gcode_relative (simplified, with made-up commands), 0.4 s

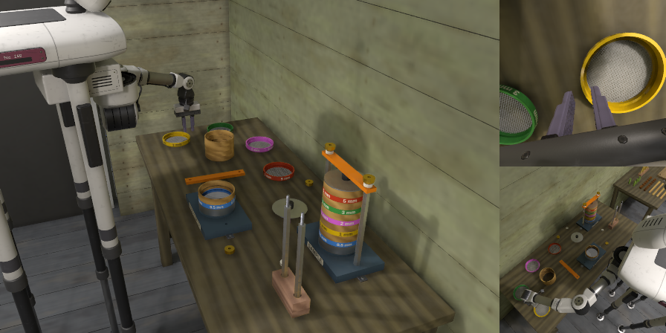R 658 457 814, 1 0 -100, -98 18 -1, 24. Base. Camera -88 -1309 1673, 45 75 -49, 85 -52 0

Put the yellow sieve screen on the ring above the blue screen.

G91 G1 X-0.9 Y-0.4 Z-12.3
